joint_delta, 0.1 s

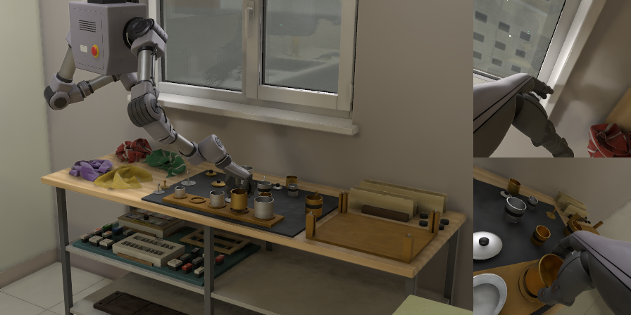R joints -45 37 100 -13 -31 73, 233 -494 91, 0 0 -100, 87 -50 0, 56, tips 15 12 124, 24 83 125, 5 83 125, -12 43 56, -28 40 51. L joints -22 24 139 155 72 -163, 380 337 286, 21 55 -81, -94 -10 -31, 96, tips 15 12 123, 26 -105 124, 5 -106 125, -16 -106 122, -40 -102 103. Torso joints 646. Base. Camera -1397 -2357 970, 63 72 -28, 76 -65 1

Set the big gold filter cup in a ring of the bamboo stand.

R501499499502500498485t502523496i499488499m500488498r500500500l500499501 B500500500
